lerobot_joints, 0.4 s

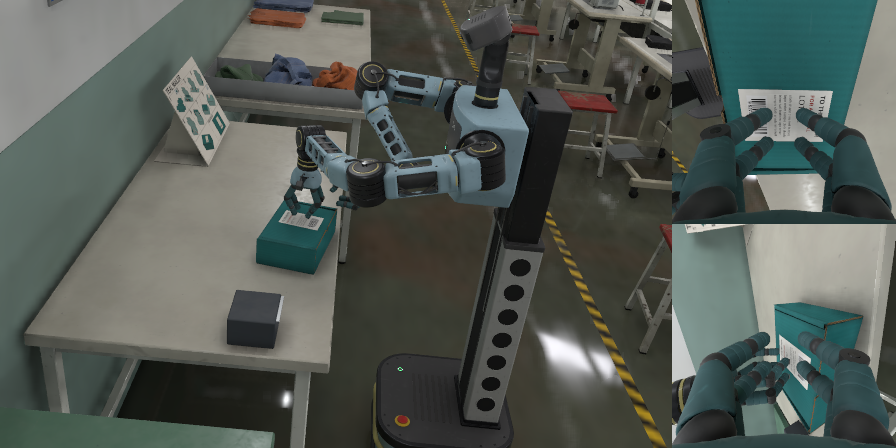R joints 100 6 -130 132 -148 106 146, 406 -65 923, 87 -14 -47, -46 8 -88, 28, tips 19 -22 131, 19 22 131, -19 22 131, -19 -22 131. L joints 77 12 -84 77 -105 89 55, 503 0 893, 3 -1 -100, 99 -16 3, 23, tips 18 20 131, 19 -20 131, -19 -20 131, -19 20 131. Torso joints 693. Base. Camera 390 1720 1807, 1 -88 -48, -99 -6 8
{"right_j1.pos": 99.7, "right_j2.pos": 5.6, "right_j3.pos": -129.6, "right_j4.pos": 131.5, "right_j5.pos": -148.2, "right_j6.pos": 105.6, "right_j7.pos": 145.6, "right_grip.pos": 25, "right_thumb_x.pos": 18.5, "right_thumb_y.pos": -22.0, "right_thumb_z.pos": 131.1, "right_index_x.pos": 18.6, "right_index_y.pos": 22.2, "right_index_z.pos": 131.1, "right_middle_x.pos": -18.6, "right_middle_y.pos": 22.2, "right_middle_z.pos": 130.9, "right_ring_x.pos": -18.6, "right_ring_y.pos": -22.3, "right_ring_z.pos": 131.0, "left_j1.pos": 77.0, "left_j2.pos": 11.8, "left_j3.pos": -84.4, "left_j4.pos": 76.9, "left_j5.pos": -104.8, "left_j6.pos": 88.7, "left_j7.pos": 55.0, "left_grip.pos": 21, "left_thumb_x.pos": 18.5, "left_thumb_y.pos": 19.9, "left_thumb_z.pos": 130.8, "left_index_x.pos": 18.6, "left_index_y.pos": -19.8, "left_index_z.pos": 130.8, "left_middle_x.pos": -18.6, "left_middle_y.pos": -19.7, "left_middle_z.pos": 131.0, "left_ring_x.pos": -18.6, "left_ring_y.pos": 20.0, "left_ring_z.pos": 130.9, "t1.pos": 692.6, "forward.pos": 0.0, "left.pos": 0.0, "turn_left.pos": 0.0}

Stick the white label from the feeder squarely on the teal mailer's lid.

{"right_j1.pos": 99.7, "right_j2.pos": 5.8, "right_j3.pos": -129.9, "right_j4.pos": 131.8, "right_j5.pos": -148.1, "right_j6.pos": 106.0, "right_j7.pos": 145.8, "right_grip.pos": 25, "right_thumb_x.pos": 18.5, "right_thumb_y.pos": -21.4, "right_thumb_z.pos": 131.2, "right_index_x.pos": 18.6, "right_index_y.pos": 21.8, "right_index_z.pos": 131.0, "right_middle_x.pos": -18.6, "right_middle_y.pos": 21.3, "right_middle_z.pos": 130.4, "right_ring_x.pos": -18.6, "right_ring_y.pos": -23.0, "right_ring_z.pos": 130.9, "left_j1.pos": 74.7, "left_j2.pos": 13.9, "left_j3.pos": -86.0, "left_j4.pos": 81.4, "left_j5.pos": -106.5, "left_j6.pos": 87.0, "left_j7.pos": 57.8, "left_grip.pos": 22, "left_thumb_x.pos": 18.5, "left_thumb_y.pos": 20.4, "left_thumb_z.pos": 130.8, "left_index_x.pos": 18.6, "left_index_y.pos": -20.9, "left_index_z.pos": 130.8, "left_middle_x.pos": -18.6, "left_middle_y.pos": -20.9, "left_middle_z.pos": 131.0, "left_ring_x.pos": -18.6, "left_ring_y.pos": 21.3, "left_ring_z.pos": 130.9, "t1.pos": 692.7, "forward.pos": 0.0, "left.pos": 0.1, "turn_left.pos": 0.0}
